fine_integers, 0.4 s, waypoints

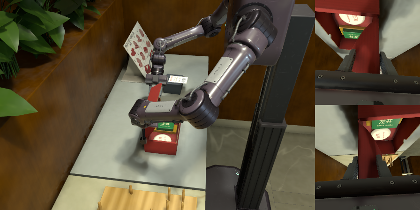R 447 -88 174, 1 71 -70, -100 0 -1, 37. L 445 105 173, 1 -71 -71, 100 0 2, 52. Base. Camera 245 1082 1027, 13 -79 -60, -99 -15 -2
44679,-8819,17401,-17573,17492,7189,3700,44536,10492,17254,17604,17513,-7091,5205,0,0,0

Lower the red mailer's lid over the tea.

44615,-8702,17367,-17567,17511,7171,528,44615,10451,17227,17622,17512,-7125,5,4,-11,2
